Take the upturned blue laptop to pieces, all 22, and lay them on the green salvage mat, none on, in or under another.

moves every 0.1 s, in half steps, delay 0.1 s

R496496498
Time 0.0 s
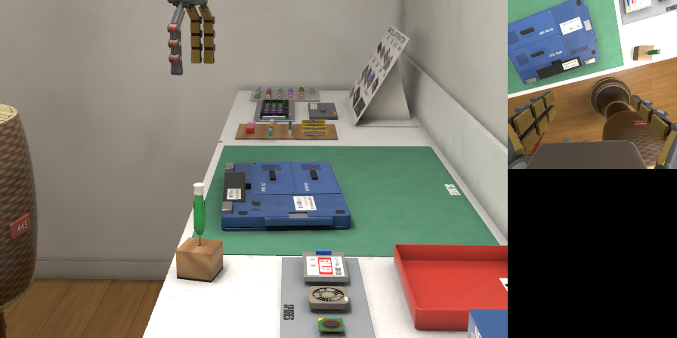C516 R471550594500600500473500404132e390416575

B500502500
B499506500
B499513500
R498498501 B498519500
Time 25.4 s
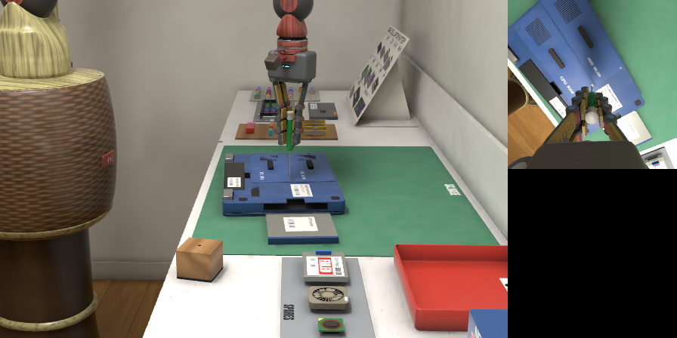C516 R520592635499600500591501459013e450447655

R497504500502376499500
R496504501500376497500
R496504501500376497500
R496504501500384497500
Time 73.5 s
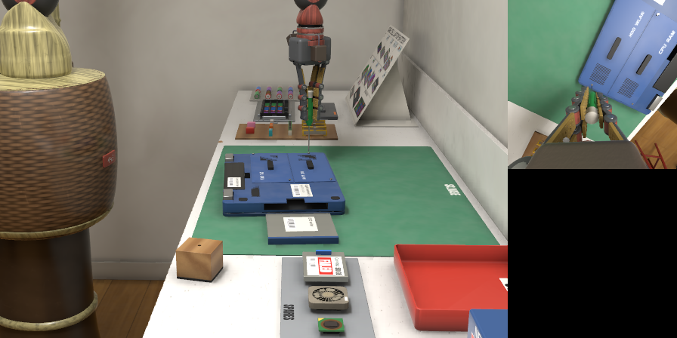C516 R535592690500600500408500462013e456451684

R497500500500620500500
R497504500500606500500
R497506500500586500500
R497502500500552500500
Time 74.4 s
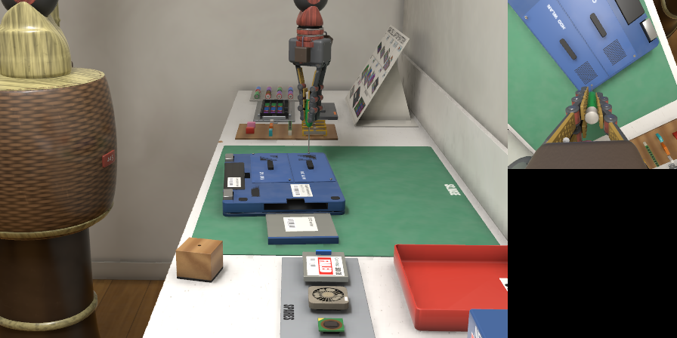C516 R535592691500600500416500554013e456452684

R497504497500450500500
R496502495500402500500
R496502495500380500500
R496502495500380497500
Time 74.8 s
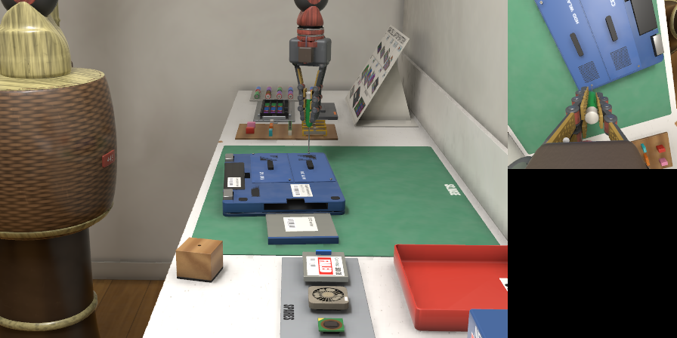C516 R535592691500600500403500525013e456452684

R497502497500378497500
R497502497500378500500
R497502497500378500500
R497502497500378500500
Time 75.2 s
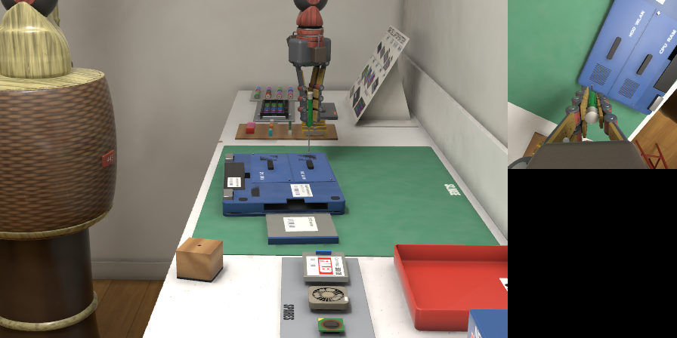C516 R535592690500600501418500443013e456452684

R497502497500378497500
R497502497499376498500
R499502498500376500500
R499502498500378500500
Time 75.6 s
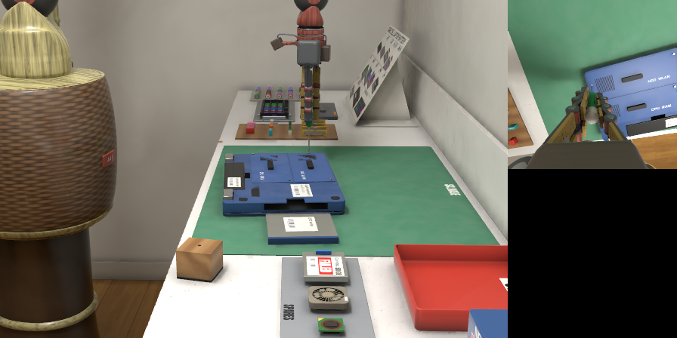C516 R535592690500600500490500401013e456452684

R499502498500378500500
R497502500502378499500
R497502500500378500500
R497504500500378500500
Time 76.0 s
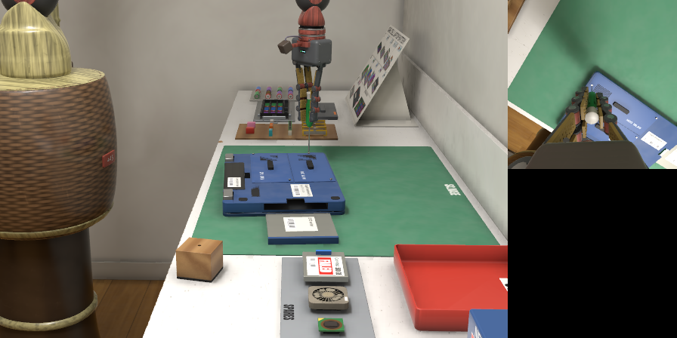C516 R535592690499600500569501428013e457453684

R497504500500378500500
R496504501502378499500
R494504500502376499500
R494504500502376499500
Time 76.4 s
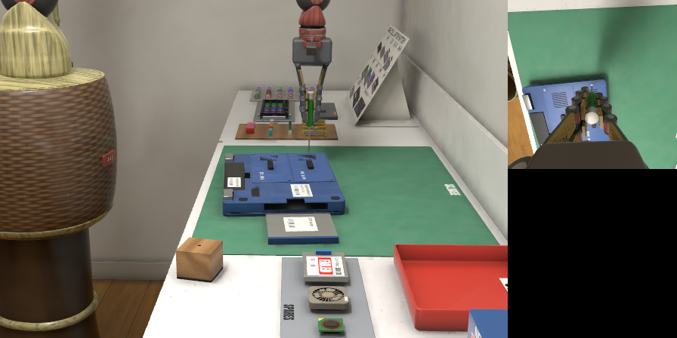C516 R536592690499600500600501505013e457453684

R494504500500378500500
R494502500500386500500
R494498500500426500500
R496492498500478500500
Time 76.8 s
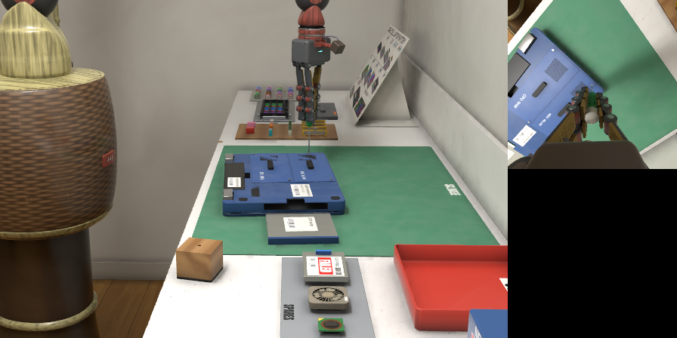C516 R535592691500600500562500578013e457453684

R496490498500542500500
R497492497500592500500
R497494497500616500500
R497496497500622500500
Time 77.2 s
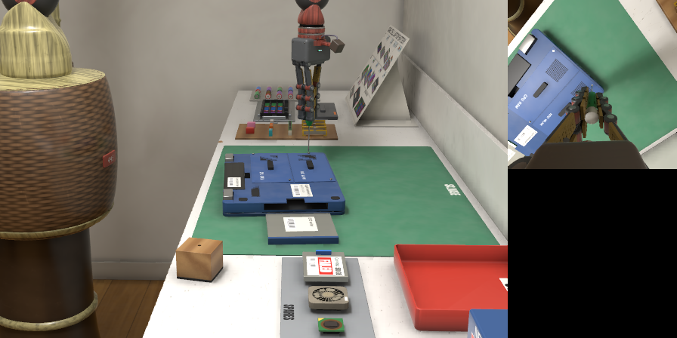C516 R535592691500600500577500564013e456452684

R499496498499624498500
R497496497500624500500
R497496497500622500500
R497496497500622500500
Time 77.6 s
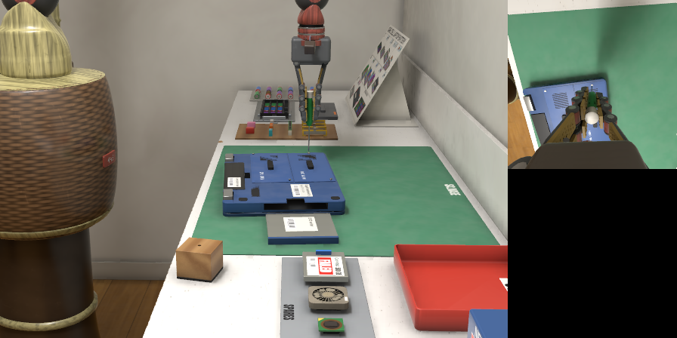C516 R535592690500600500598500481013e456452684

R496496498498624501500
R496496498500624500500
R496496498500624500500
R496496498500622500500
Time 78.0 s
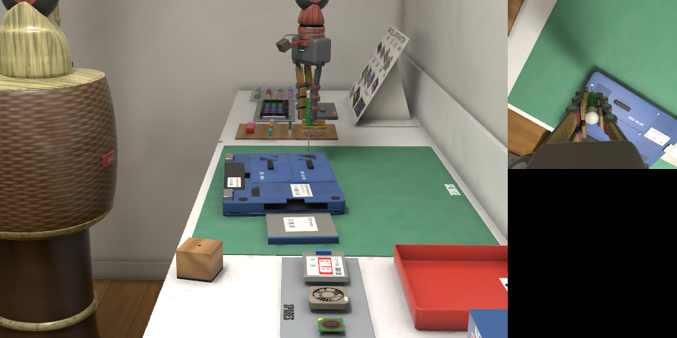C516 R535592690500600500547500412013e456452684

R496496498500622500500
R496496498500624500500
R496496498500624500500
R496496501500622500500
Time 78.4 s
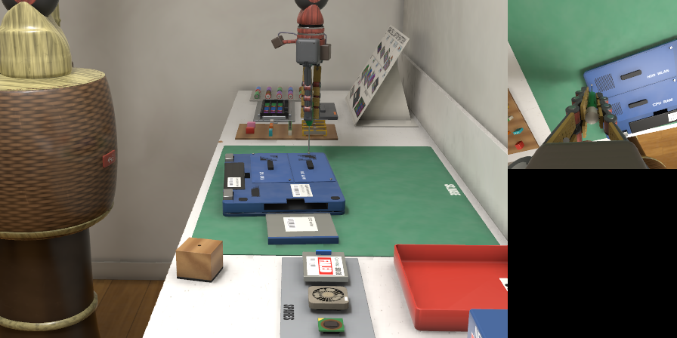C516 R535592690500600500461500408013e456451684

R496496501500622500500
R497496500500624500500
R497498500500624500500
R497500500500620500500
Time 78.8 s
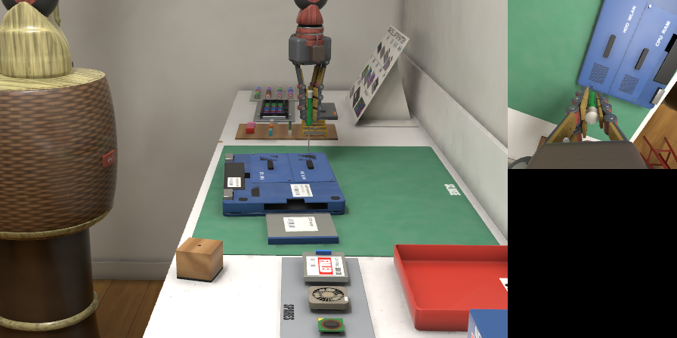C516 R535592690500600500404500472013e456451684

R497504500500606500500
R497506500500588500500
R497504500500552500500
hold
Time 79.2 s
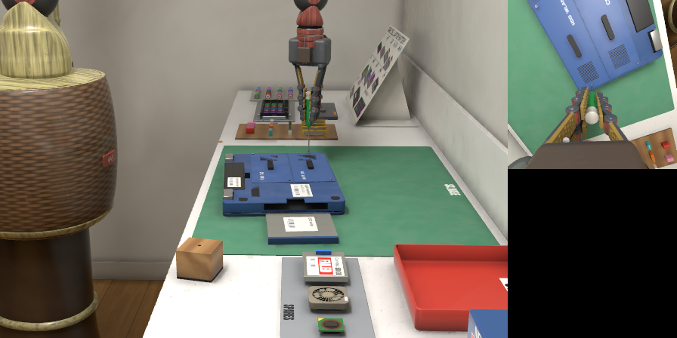C516 R535592691500600500412500547013e456452684

R496504498500502500500
hold
hold
R496504498500452500500
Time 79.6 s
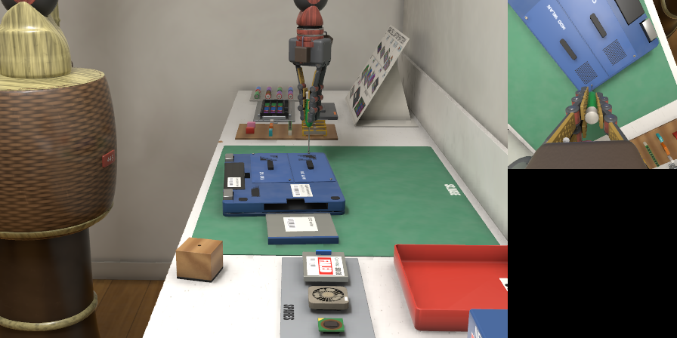C516 R535592691500600500416500554013e456452684

R496502498500404500500
R496502495500380500500
R496502495502378499500
R496502495502378499500
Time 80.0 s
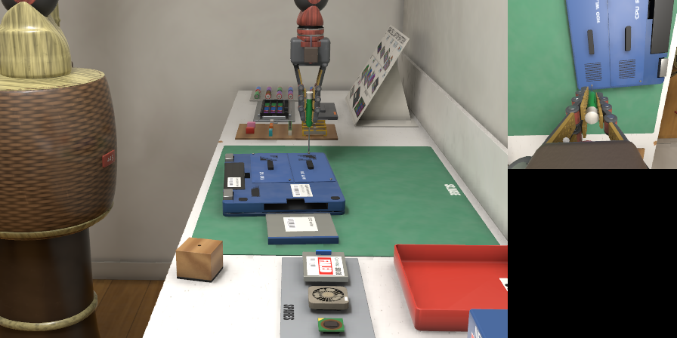C516 R535592690500600500400500493013e456452684

R497502497499378498500
R497502497499378498500
R497502497500378500500
R497502497500378500500
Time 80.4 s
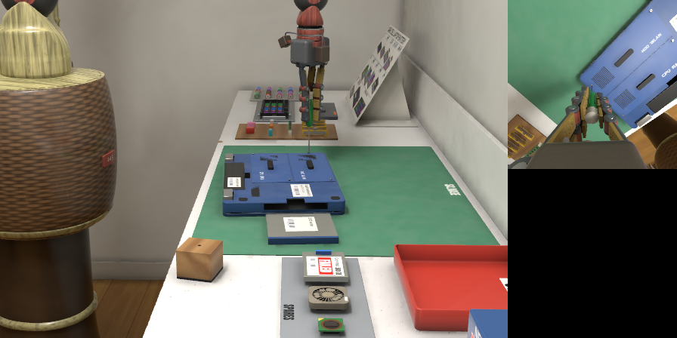C516 R535592690500600500440500420013e456452684

R497502497500376500500
R499502498500376500500
R499502498500378500500
R497502500500378500500
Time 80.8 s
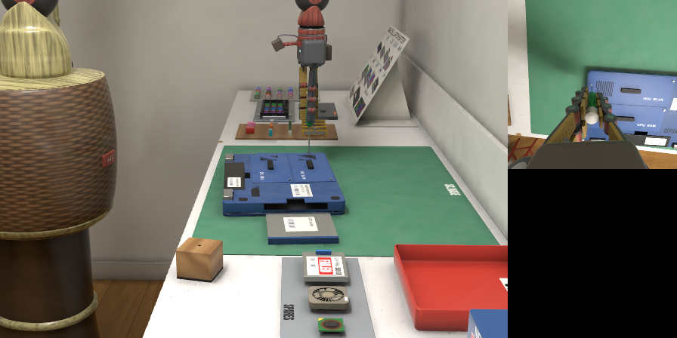C516 R535592690499600500522501403013e457452683

R497502500502378499500
R497502500502378499500
R497502500500378500500
R496504501499378498500
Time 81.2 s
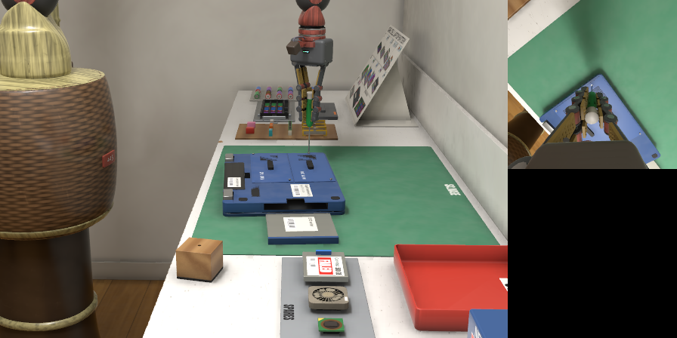C516 R535592690499600501588501453013e457453684

R494504500499376498500
R494504500502376499500
R496504498500378500500
R496504498500378500500
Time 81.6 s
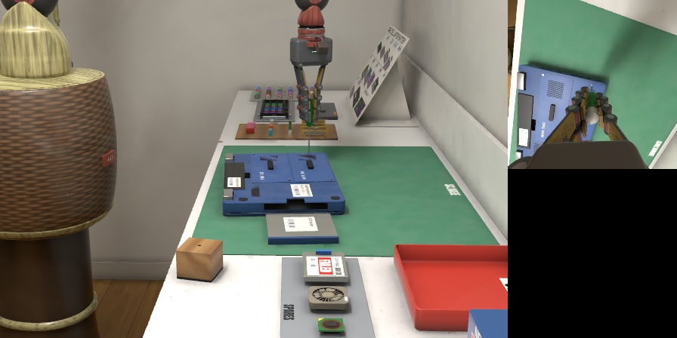C516 R535592691500600500593500537013e457452684

R496502498500386500500
R496498498500426500500
R496492498499478498500
R496490498499542498500
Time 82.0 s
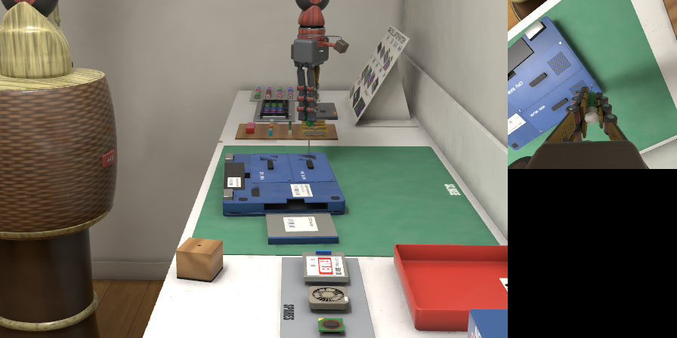C516 R535592691500600500553500585013e457452684

R496490498500592500500
R497494497500616500500
R499496496500622500500
R497498497500624500500
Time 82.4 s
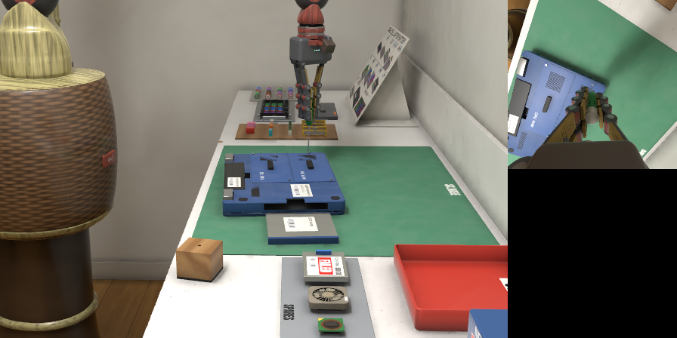C516 R535591690500600500593500536013e456452684

R497496497500624500500
R497496497500622500500
R497496497500622500500
R496496498500624500500
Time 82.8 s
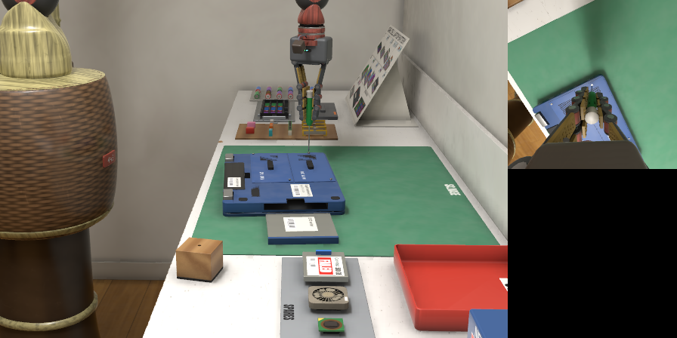C516 R535591690500600500587500450013e456452684

R496496498500624500500
R496496498500622500500
R496496498500622500500
R496496498500624500500
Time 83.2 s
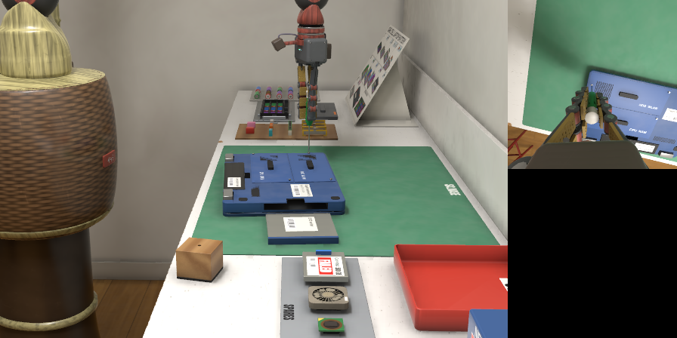C516 R535592690500600500516500401013e456452684

R494496500500624500500
R494496500500624500500
R497496500500622500500
R497496500500622500500
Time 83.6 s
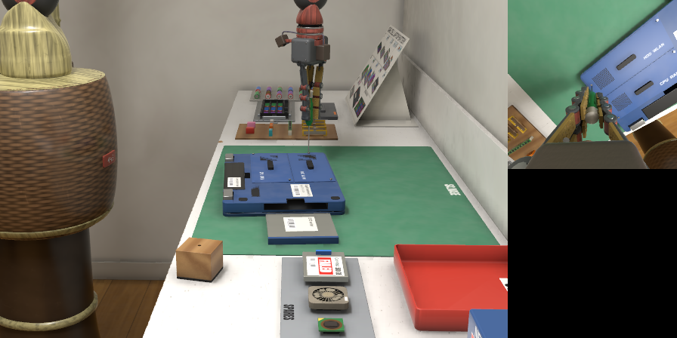C516 R535591690500600500433500426013e456451684

R497496500500624500500
R497498500500624500500
R497500500500620500500
R497504500500606500500
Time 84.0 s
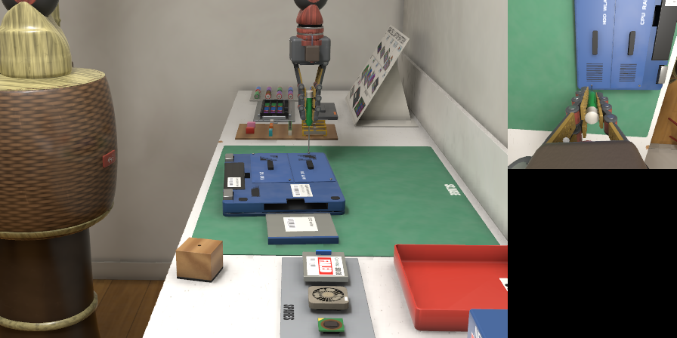C516 R535592690500600500400500505013e456451684

R497506500500586500500
R497504500500552500500
hold
hold
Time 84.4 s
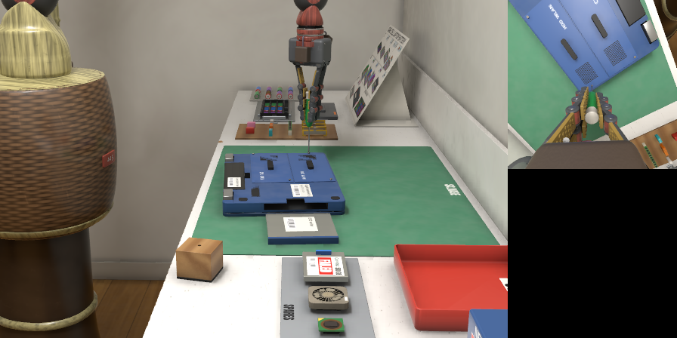C516 R535592690500600500416500554013e456452684

R497504500500500500500
Re513502502
hold
R496504498
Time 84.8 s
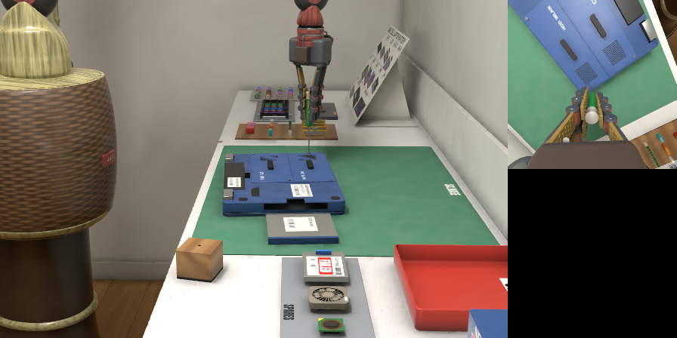C516 R535592691500600500416500555013e457452684

R496504498502490499500
R496504498502450499500
R496502498502408499500
R496502498502384499500
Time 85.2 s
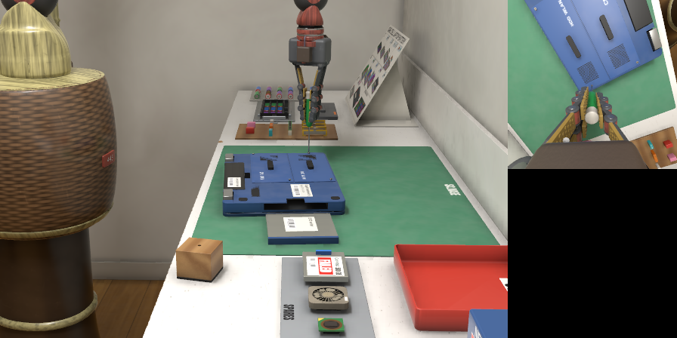C516 R535592690500600500406500534013e457452684

R496502498502378499500
R496502498500378500500
R496502498500378500500
R496502498501378502500
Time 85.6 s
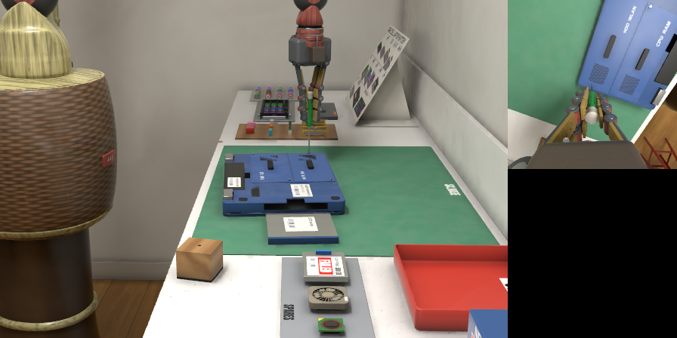C516 R535592690500600500412500452013e456452684

R497502497503378500500
R497502497503378500500
R496502498500378500500
R497502500500378500500
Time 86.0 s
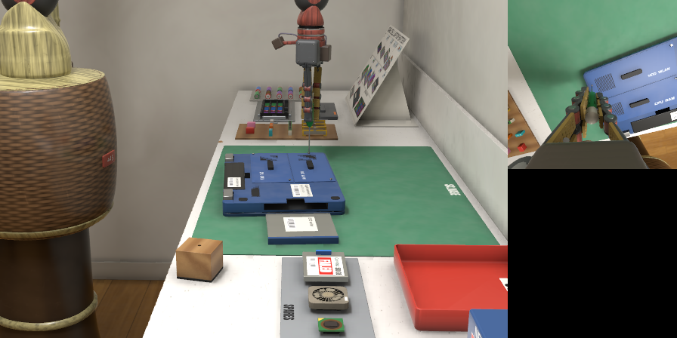C516 R535592690500600501479501402013e457452684

R497502500500378500500
R496502498500378500500
R496502498500376500500
R497502500500376500500
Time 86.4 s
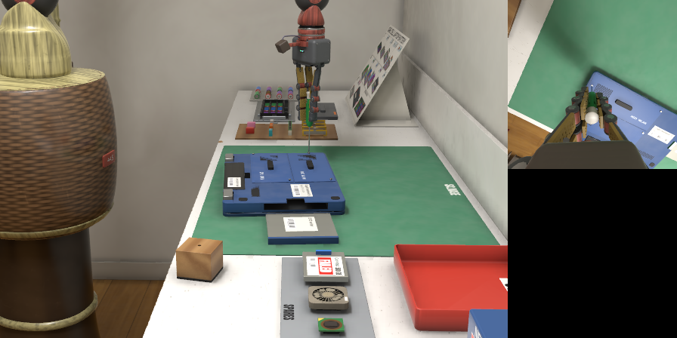C516 R535592690500600500561500421013e457452684

R497502500500378500500
R497502500500378500500
R496504498500378500500
R496504498500378500500
